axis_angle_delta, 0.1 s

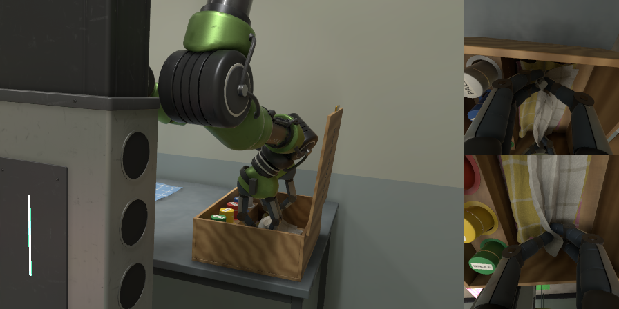R 290 -181 864, 0 0 -100, 3 -100 0, 0, tips 0 10 139, 12 21 145, -12 21 145. L 481 -175 864, 0 0 -100, 3 -100 0, 0, tips 0 7 141, 12 -6 144, -12 -5 145. Base. Camera -559 -436 1200, 92 34 -18, 36 -93 5

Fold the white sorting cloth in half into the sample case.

right position: -0.1 0.4 0.8; rotation: 0.98 0.21 -0.01 0.6; thumb: 0.0 1.1 -0.7; index: 0.0 -1.6 -0.5; middle: 0.0 -1.4 -0.5
left position: 0.2 0.3 1.0; rotation: 0.70 -0.59 0.40 0.2; thumb: 0.0 -1.4 -0.7; index: 0.0 1.2 -0.6; middle: 0.0 1.6 -0.9
base: 0.0 0.0 0.0
